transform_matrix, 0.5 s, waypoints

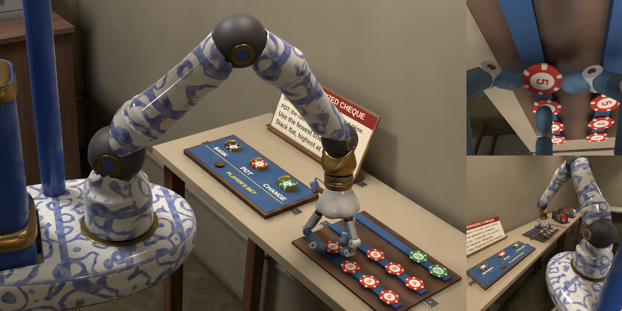R 505 -130 20, 3 -20 -98, 93 -36 10, 39, tips 0 -31 133, 22 14 132, -22 13 132. Base. Camera -102 -1145 912, 29 82 -50, 95 -30 5
matrix: 0.375 0.927 0.026 0.505 0.911 -0.363 -0.198 -0.130 -0.175 0.098 -0.980 0.020; gripper: 0.039; thumb: 0.000 -0.031 0.133; index: 0.022 0.014 0.132; middle: -0.022 0.013 0.132
base: 0.000 0.000 0.000

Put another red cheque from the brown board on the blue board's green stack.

matrix: 0.310 0.950 0.043 0.505 0.935 -0.296 -0.196 -0.045 -0.174 0.101 -0.980 0.045; gripper: 0.037; thumb: 0.000 -0.030 0.132; index: 0.021 0.012 0.132; middle: -0.023 0.013 0.132
